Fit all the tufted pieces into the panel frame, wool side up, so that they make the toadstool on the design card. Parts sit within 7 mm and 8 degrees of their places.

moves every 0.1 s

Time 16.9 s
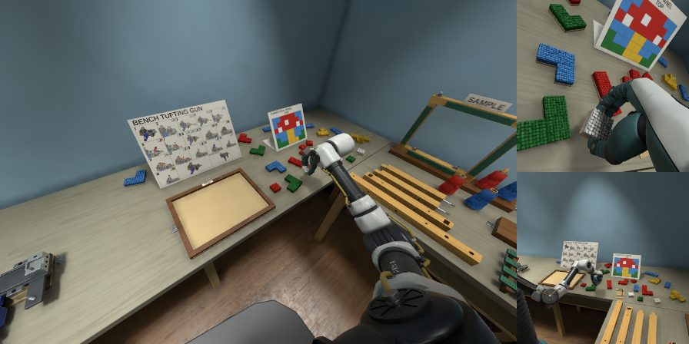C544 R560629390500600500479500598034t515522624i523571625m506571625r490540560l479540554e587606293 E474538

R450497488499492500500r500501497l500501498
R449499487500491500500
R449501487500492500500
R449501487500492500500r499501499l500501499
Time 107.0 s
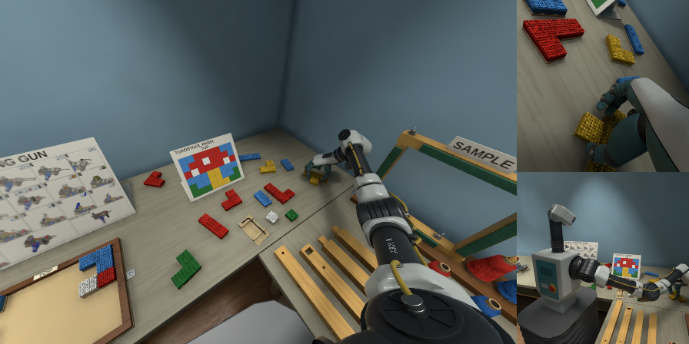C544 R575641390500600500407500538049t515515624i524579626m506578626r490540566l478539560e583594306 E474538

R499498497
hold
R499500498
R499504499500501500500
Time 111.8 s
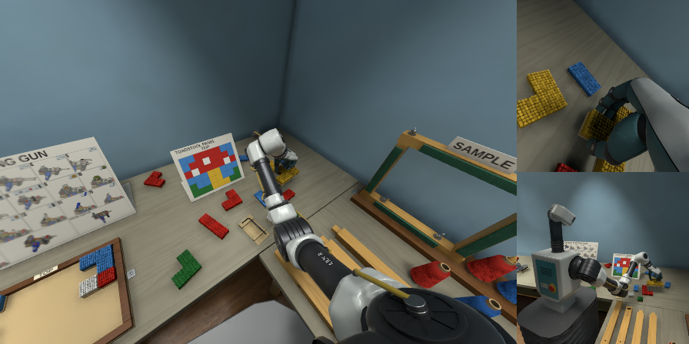C544 R533632391500600500575500566034t515521624i524569625m506570625r490542556l478541551e531615301 E474538

R486499499500518500500
R487499499500517500500
R489499499500514500500
R492499499500510500500
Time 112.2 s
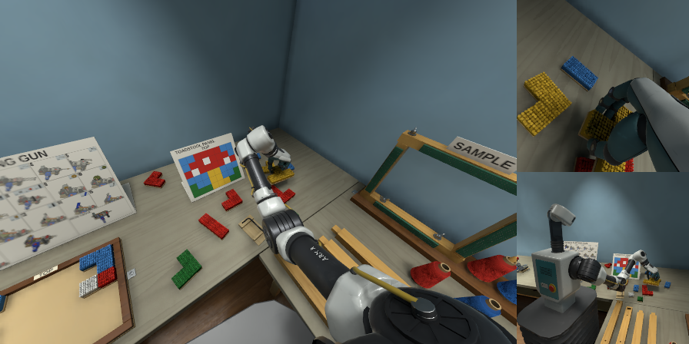C544 R528632391500600500588500547034t515521624i524569625m506570625r490542556l478541551e523609304 E474538

R496498499500506500500
R498498499500503500500
hold
hold
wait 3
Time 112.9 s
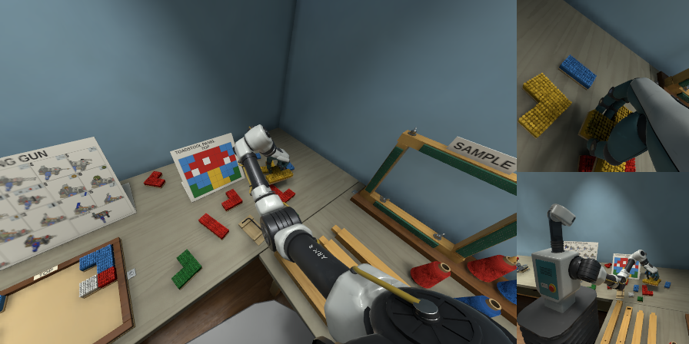C544 R527632391500600499590501543034t515521624i524569625m506570625r490542556l478541551e522608305 E474538

R500499499
hold
hold
hold
B500501500
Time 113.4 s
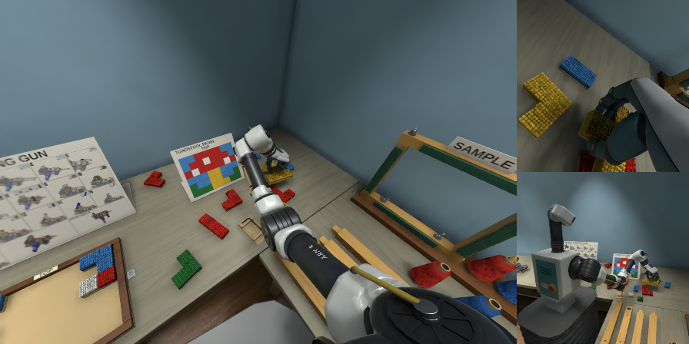C544 R527632391500600499590501543034t515521624i524569625m506570625r490542556l478541551e522608305 E474538

B498505501
B496509501
B494514502
B492520503
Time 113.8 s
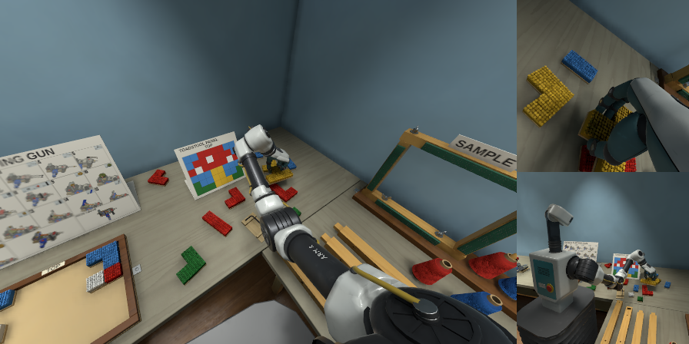C544 R527632390500600499590501543034t515521624i524569625m506570625r490542556l478541551e522608305 E474538

B490525504
B489528504
B487533505
B485537506
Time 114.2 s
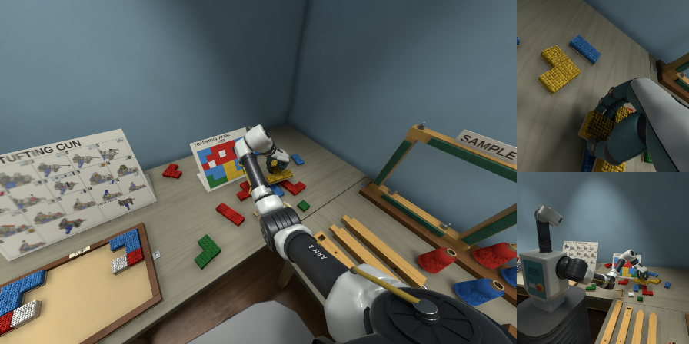C544 R527632390500600499590501543034t515521624i524569625m506570625r490542556l478541551e523608306 E474538

B483541507
B483543507
B481547507
B480550507
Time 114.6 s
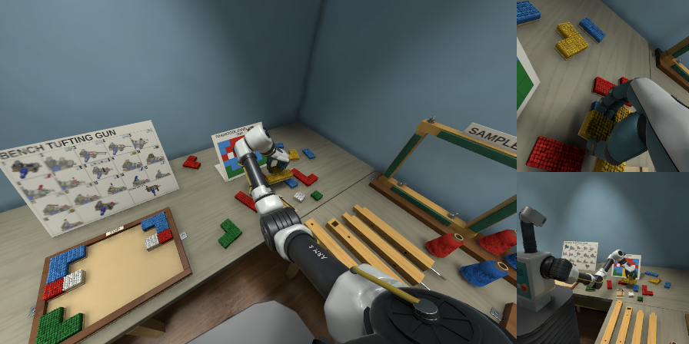C544 R527632391500600499590501543034t515521624i524569625m506570625r490542556l478541551e522608305 E474538

B479553508
B477556509
B476557509
B476558509
